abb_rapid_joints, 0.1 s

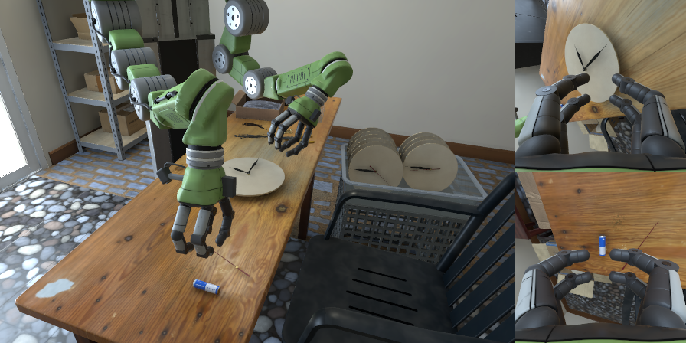R joints -5 52 16 44 129 121 6, 740 -178 81, 25 -14 -96, -67 69 -28, 25, tips 18 -21 131, 18 20 131, -18 20 131, -18 -20 131. L joints 17 -31 90 57 117 -162 -10, 444 141 83, 4 -64 -77, -4 76 -64, 31, tips 18 24 147, 18 -23 146, -18 -23 146, -18 23 146. Torso joints 490. Camera 1157 -289 489, -77 39 -51, 44 90 2
T_ROB_R: MoveAbsJ [-5.3,52.1,15.7,44.2,128.6,121.4,6.5], vmax, fine, tool0;
T_ROB_R: g_MoveTo 25.1;
T_ROB_R: Set_thumb [18.4,-20.9,130.6];
T_ROB_R: Set_index [18.4,20.2,130.7];
T_ROB_R: Set_middle [-18.4,20.2,130.7];
T_ROB_R: Set_ring [-18.4,-20.4,130.7];
T_ROB_L: MoveAbsJ [16.5,-31.0,90.1,56.5,117.2,-161.8,-10.5], vmax, fine, tool0;
T_ROB_L: g_MoveTo 31.1;
T_ROB_L: Set_thumb [18.4,23.9,146.9];
T_ROB_L: Set_index [18.4,-23.2,146.3];
T_ROB_L: Set_middle [-18.4,-23.2,146.2];
T_ROB_L: Set_ring [-18.4,23.2,146.2];
Set_torso [490.4];

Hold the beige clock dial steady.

T_ROB_R: MoveAbsJ [-5.3,52.1,15.6,44.2,128.7,121.2,6.6], vmax, fine, tool0;
T_ROB_R: g_MoveTo 24.8;
T_ROB_R: Set_thumb [18.4,-20.9,129.8];
T_ROB_R: Set_index [18.4,20.4,130.5];
T_ROB_R: Set_middle [-18.4,20.4,130.5];
T_ROB_R: Set_ring [-18.4,-20.6,130.5];
T_ROB_L: MoveAbsJ [16.5,-30.9,89.9,56.6,117.1,-161.7,-10.6], vmax, fine, tool0;
T_ROB_L: g_MoveTo 31.3;
T_ROB_L: Set_thumb [18.4,23.6,147.0];
T_ROB_L: Set_index [18.4,-23.5,146.3];
T_ROB_L: Set_middle [-18.4,-23.5,146.3];
T_ROB_L: Set_ring [-18.4,23.6,146.3];
